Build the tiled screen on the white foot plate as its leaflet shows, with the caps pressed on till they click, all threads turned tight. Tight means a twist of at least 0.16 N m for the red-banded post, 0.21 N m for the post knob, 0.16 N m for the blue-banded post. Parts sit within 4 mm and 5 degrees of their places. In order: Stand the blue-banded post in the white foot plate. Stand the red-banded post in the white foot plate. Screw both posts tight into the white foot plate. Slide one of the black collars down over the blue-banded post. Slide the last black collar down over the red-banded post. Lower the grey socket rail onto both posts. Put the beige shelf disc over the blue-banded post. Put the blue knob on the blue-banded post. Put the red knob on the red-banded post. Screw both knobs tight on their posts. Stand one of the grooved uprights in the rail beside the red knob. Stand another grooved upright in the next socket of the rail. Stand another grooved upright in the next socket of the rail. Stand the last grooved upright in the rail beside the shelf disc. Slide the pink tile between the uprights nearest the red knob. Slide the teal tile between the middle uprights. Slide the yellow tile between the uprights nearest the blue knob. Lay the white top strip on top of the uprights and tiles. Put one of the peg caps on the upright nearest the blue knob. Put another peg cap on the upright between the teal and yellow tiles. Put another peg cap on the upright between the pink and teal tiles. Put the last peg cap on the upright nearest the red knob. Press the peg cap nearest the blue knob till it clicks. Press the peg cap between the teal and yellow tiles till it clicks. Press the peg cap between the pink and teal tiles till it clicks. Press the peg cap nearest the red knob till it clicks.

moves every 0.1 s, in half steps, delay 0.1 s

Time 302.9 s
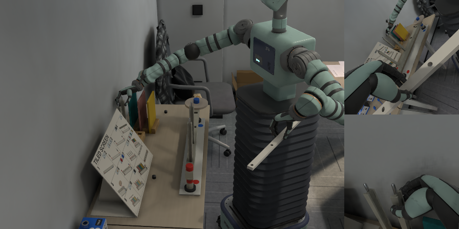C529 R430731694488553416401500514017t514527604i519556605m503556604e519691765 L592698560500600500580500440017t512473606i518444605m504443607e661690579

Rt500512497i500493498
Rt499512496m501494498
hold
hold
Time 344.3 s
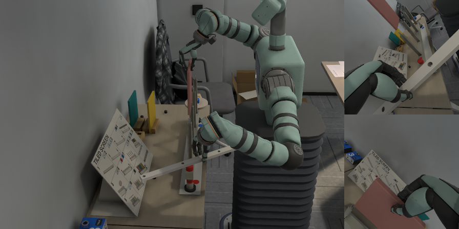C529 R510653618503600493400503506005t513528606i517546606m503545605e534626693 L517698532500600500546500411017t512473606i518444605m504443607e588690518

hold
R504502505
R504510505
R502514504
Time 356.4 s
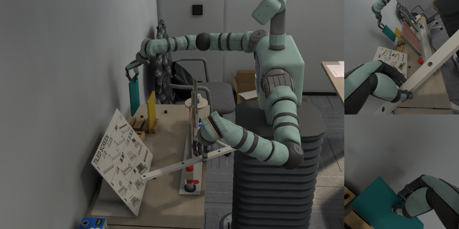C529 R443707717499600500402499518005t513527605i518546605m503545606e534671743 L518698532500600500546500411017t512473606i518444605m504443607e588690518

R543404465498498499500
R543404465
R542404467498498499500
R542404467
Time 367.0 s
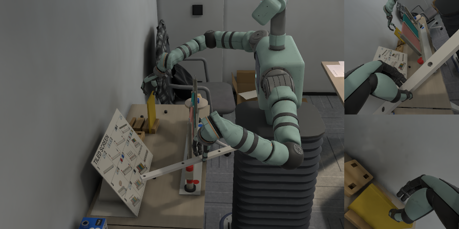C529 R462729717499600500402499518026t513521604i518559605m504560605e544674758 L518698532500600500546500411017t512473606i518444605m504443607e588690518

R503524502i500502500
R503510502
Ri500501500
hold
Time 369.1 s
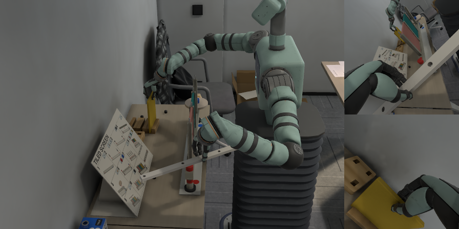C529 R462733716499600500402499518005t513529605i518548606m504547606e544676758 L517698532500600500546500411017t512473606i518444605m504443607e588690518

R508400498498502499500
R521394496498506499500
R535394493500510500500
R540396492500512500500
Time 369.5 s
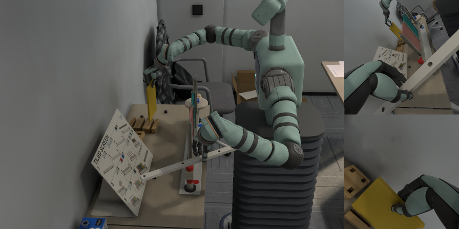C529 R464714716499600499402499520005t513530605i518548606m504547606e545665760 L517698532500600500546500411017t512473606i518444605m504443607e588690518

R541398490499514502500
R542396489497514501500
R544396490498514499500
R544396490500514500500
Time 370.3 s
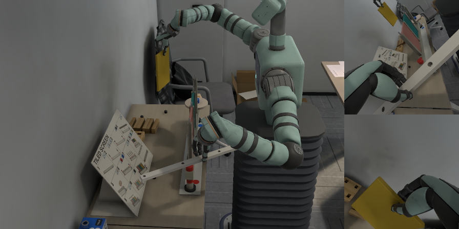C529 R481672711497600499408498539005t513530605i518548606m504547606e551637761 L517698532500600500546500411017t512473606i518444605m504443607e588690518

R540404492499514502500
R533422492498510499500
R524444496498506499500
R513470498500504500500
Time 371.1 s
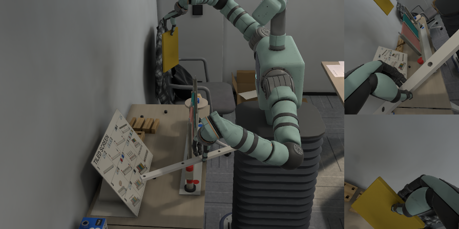C529 R491646708496600498413498549005t513530605i518548606m504547606e556622756 L517698532500600500546500411017t512473606i518444605m504443607e588690518

hold
R503498502 B497499504
B489494515
B479486530
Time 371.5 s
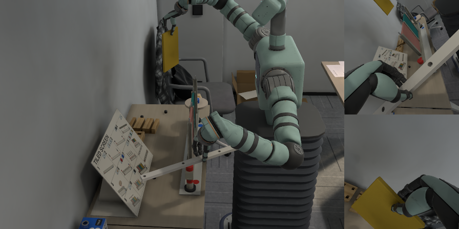C529 R491646707497600498413498549005t513530605i518548606m504547606e556622756 L518698531500600500546500411017t512473606i518444605m504443607e589690518

B469478544
B461473555
B456469563
B453466568
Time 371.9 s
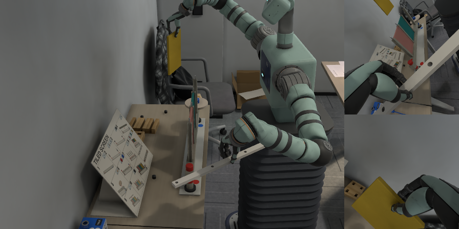C529 R498646700497600498407498537005t513530605i518548606m504547606e557622758 L547699529500600500557500418017t512473606i518444605m504443607e620690525

B454467568
B457469563
B462473555
B470479544
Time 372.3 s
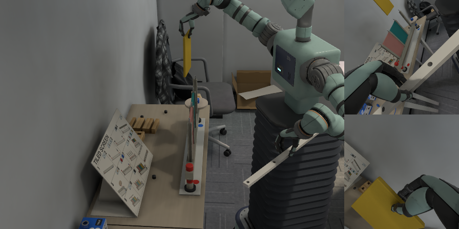C529 R512645691497600497402498518005t513530605i518548606m504547606e556622758 L595698534499600500573500431017t512473606i518444605m504443607e665690544

B479486530
B490493514
hold
hold
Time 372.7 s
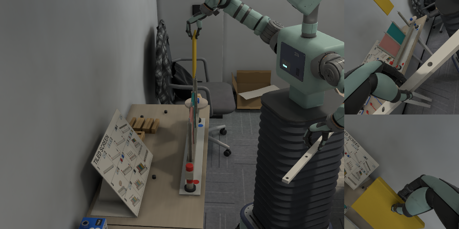C529 R519645689497600496400497508005t513530605i518548606m504547606e556622758 L617697540499600499579500439017t512473606i518444605m504443607e685690556

hold
hold
hold
hold
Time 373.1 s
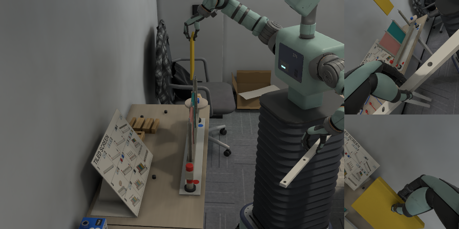C529 R516646686498600497400498508005t513530605i518548606m504547606e555622758 L615699538500600500579500439017t512473606i518444605m504443607e685690556

hold
hold
hold
R501512498
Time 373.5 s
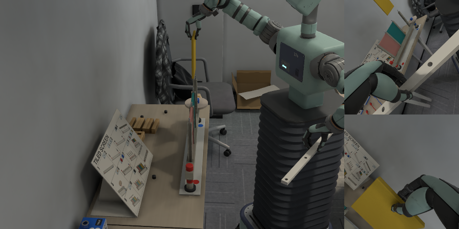C529 R518645688497600497400498508005t513530605i518548606m504547606e556622759 L616698539500600500579500439017t512473606i518444605m504443607e685690556

R504526498
R505530503
R504528505
R502514504
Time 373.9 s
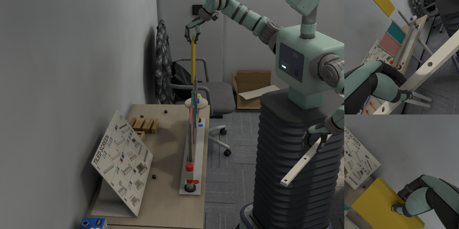C529 R518651687498600497400498508005t513530605i518548606m504547606e555624759 L615698539500600500579500439017t512473606i518444605m504443607e685690556

R501502503
hold
hold
R505502508
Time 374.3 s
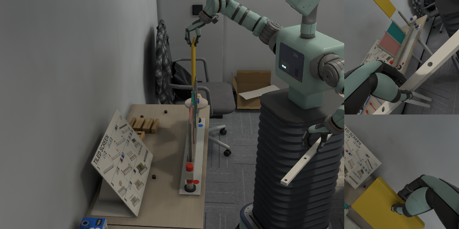C529 R518653687498600497400498508005t513530605i518548606m504547606e554625759 L615698539500600500579500439017t512473606i518444605m504443607e685690556

R509506512
R507510511
R503514507
R499522502501498498500
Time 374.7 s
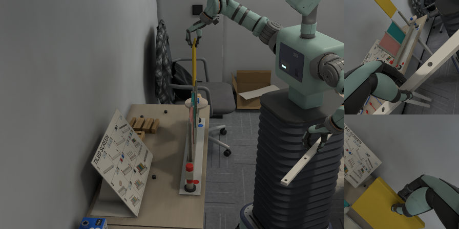C529 R519655688498600497400498508005t513530605i518548606m504547606e555626761 L616698539500600500579500439017t512473606i518444605m504443607e685690556

R497530498502498497500
R498530499
R499526502503498499500
R501514503
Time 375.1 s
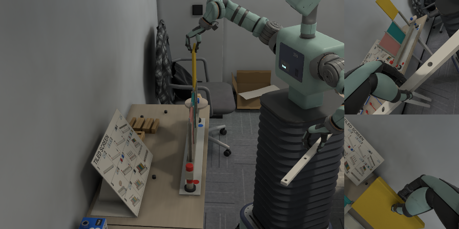C529 R518662687499600498400499507005t513530605i518548606m504547606e553628761 L615698539500600500579500439017t512473606i518444605m504443607e685690556

hold
hold
hold
R502520504
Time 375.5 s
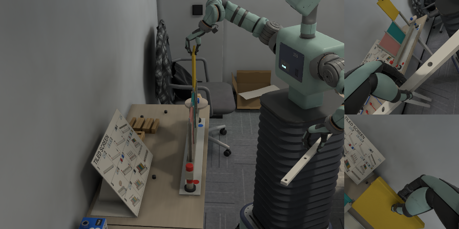C529 R518664687499600499400499506005t513530605i518548606m504547606e553629760 L615698539500600500579500439017t512473606i518444605m504443607e685690556

R502544504
R500562504
R501576503
R502580504
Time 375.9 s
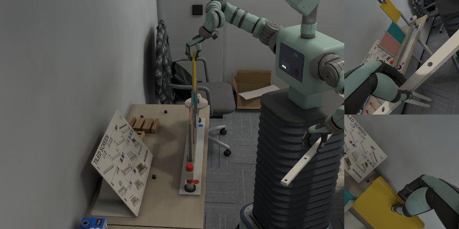C529 R518673687499600499400499506005t513530605i518548606m504547606e551633761 L615698539500600500579500439017t512473606i518444605m504443607e685690556

R502582504
R502582504e485550498
R502580504e487550499
R501572503e488548500
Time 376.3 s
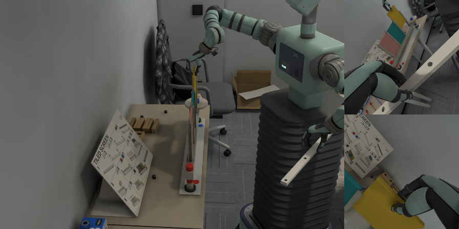C529 R518692687499600499400499506005t513530605i518548606m504547606e548643761 L615698539500600500579500439017t512473606i518444605m504443607e685690556

R502562501e490538496
R502546504
R502530504
R502512504
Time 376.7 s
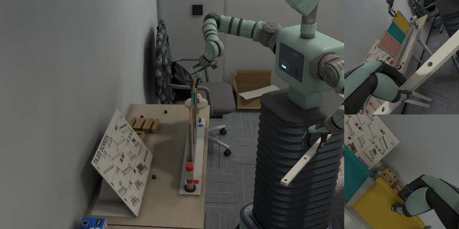C529 R518706687499600499400499506005t513530605i518548606m504547606e546651761 L615698539500600500579500439017t512473606i518444605m504443607e685690556

hold
hold
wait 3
R501498503
hold
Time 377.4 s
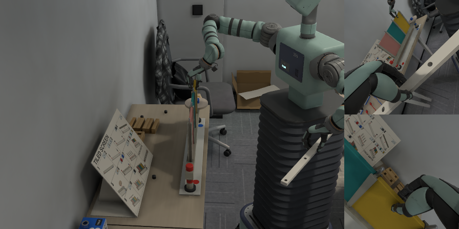C529 R518708687499600499400499506005t513530605i518548606m504547606e546653761 L615698539500600500579500439017t512473606i518444605m504443607e685690556

hold
Rt498502499i500496498m500494497
Rt499501500i500498500m500498499
Rt500500499i500501500m500501500
Rt500500499i500502500m500502500
Rt500499500i500503500m500503500
Rt500498500i500503500m500503500
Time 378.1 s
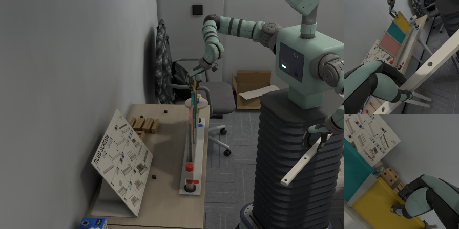C529 R518708687499600499400499506009t513527605i518549606m503548606e546653761 L615698539500600500579500439017t512473606i518444605m504443607e685690556

Rt500496500i500506500m500506500
Rt500492499i500510499m500510499
Rt500492499i499510499m500510499
Ri499506500
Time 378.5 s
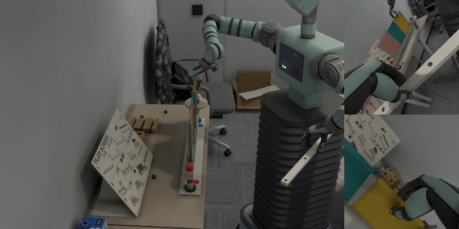C529 R518708687499600499400499506022t513522605i518557606m503556605e546653761 L615698539500600500579500439017t512473606i518444605m504443607e685690556

Rt500497500m500503500
hold
R501494503 L499494506
R501474503 L487482520500498500500
R502452504 L472468537500494500500
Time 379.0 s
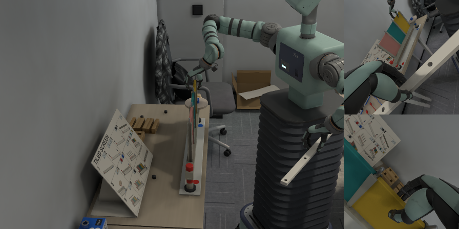C529 R518708687499600499400499506031t513518604i517561606m503561605e546652761 L615698539500600500579500439017t512473606i518444605m504443607e685690556

R500438507 L458456554498492499500
R494436513 L447448566498490499500e471470482
R475450534 L442444572500490500500e463466480
R455464557 L439446573500490500500e459458479
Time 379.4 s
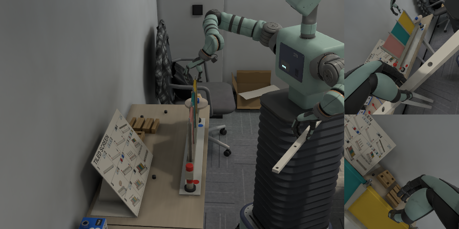C529 R517696688499600499400499506031t513517604i517561606m503561605e548646763 L606690549501600499582498443017t512473606i518444605m504443607e681685553

R444474576 L437452576500488500500e453454481
R442480586 L435456579499488502500
R457486596 L434464581499488502500
R474486604 L435470579501488503500e436452489
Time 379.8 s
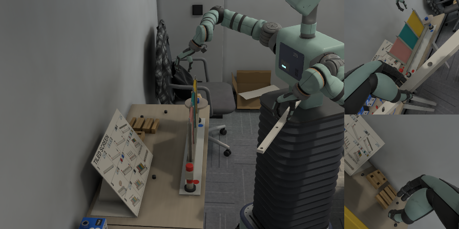C529 R505691703500600499400500506031t513517604i517561606m503561605e554645774 L592680566502600498587497451017t512473606i518444605m504443607e671674548

R490488607 L435478579501488503500e423470492
R505492606 L434484581500488500500e408478497
R518498605 L431490582500488500500e396486504
R528504604 L430494584501488503500e391498513
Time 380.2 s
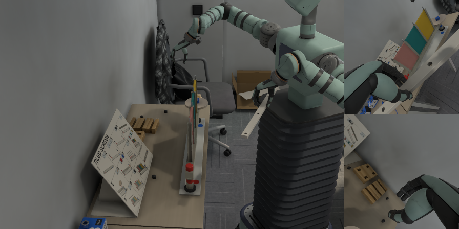C529 R502689724499600499400500506031t513517604i517561606m503561605e567644789 L578676581503600497591496458017t512473606i518444605m504443607e654665547

R536518598 L430498584501488503500e388500522
R543528590501502498500 L431494582499488502500e390494531
R548542582 L431496582499488502500e390492541
R553554570501500498500 L431498582499488502500e395494548
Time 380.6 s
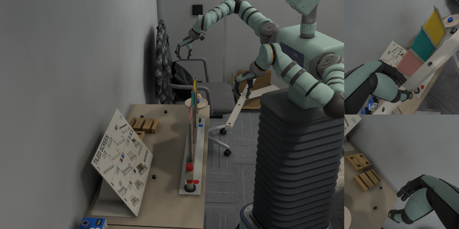C529 R509693748499600499400500506031t513517604i517561606m503561605e586640799 L561676601504600497595495468017t512473606i518444605m504443607e630663551

R559566557 L431500582500488500500
R560572547 L432502580500488500500
R560576539 L432506580499488502500
R560578537 L432510580499488502500
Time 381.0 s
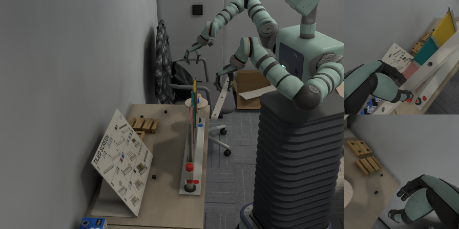C529 R521708762500600499400500506031t513517604i517561606m503561605e600635802 L545676619506600497597494477017t512473606i518444605m504443607e609661562

R559576534 L433514578499488502500e429504576
R557572530 L433518578499488502500e436508581
R545556526 L433520578499488502500e443508585
R533540518 L437524576499488502500
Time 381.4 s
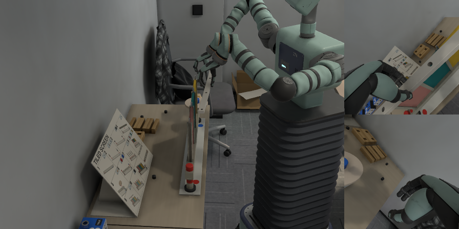C529 R534725770500600499400500507031t513518604i517561606m503561605e604634803 L529680636507600497599493486017t512473606i518444605m504443607e593660579

R519518507 L445530567499490502500
R507502500 L456538553499492502500
L474540531
R502494497502500501500 L493540512
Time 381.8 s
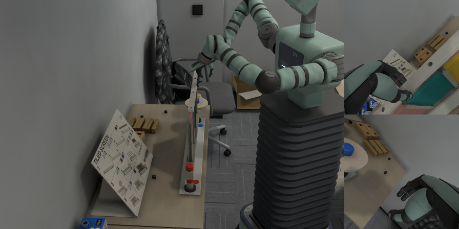C529 R538732773500600499400500506031t513518604i517561606m503561605e604635803 L516687651508600496600492494017t512473606i518444605m504443607e584662597

L501524503
R503496499
hold
hold
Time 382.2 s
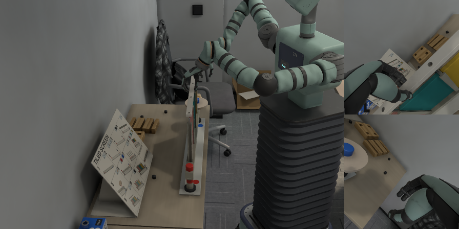C529 R538731772500600500400500506031t513518604i517561606m503561605e604635803 L514693653507600496600493494017t512473606i518444605m504443607e583665599

hold
hold
R503496495 L503496495
L504496493
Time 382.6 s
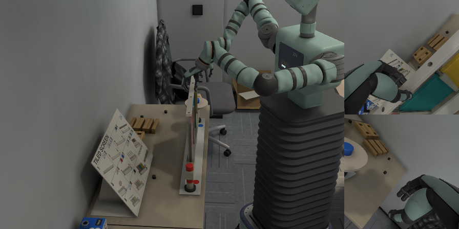C529 R538731773500600500400500506031t513518604i517561606m503561605e604635803 L514693653507600496600493494017t512473606i518444605m504443607e583665599

hold
R502496497
hold
R503496499
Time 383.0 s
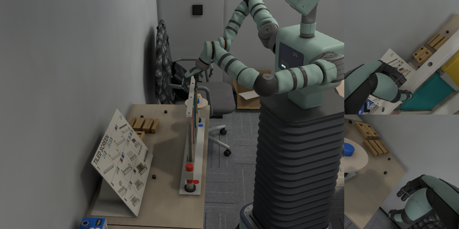C529 R538731772500600500400500506031t513518604i517561606m503561605e603635803 L514693653507600496600493494017t512473606i518444605m504443607e583665598

L504498500
L506504501
L506510501
L506512501
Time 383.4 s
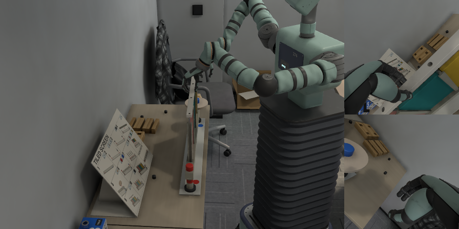C529 R538731772500600500400500506031t513518604i517561606m503561605e604635803 L515694653507600496600493494017t512473606i518444605m504443607e583666598

L504512500
L503512499
L503508499
hold
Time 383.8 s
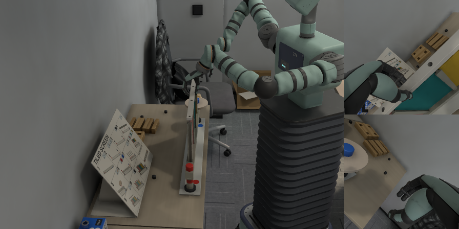C529 R538731772500600500400500506031t513518604i517561606m503561605e604635803 L515698653507600496600493494017t512473606i518444605m504443607e584668598

L504498498
hold
hold
L503502499501500503500
L503510499502500504500
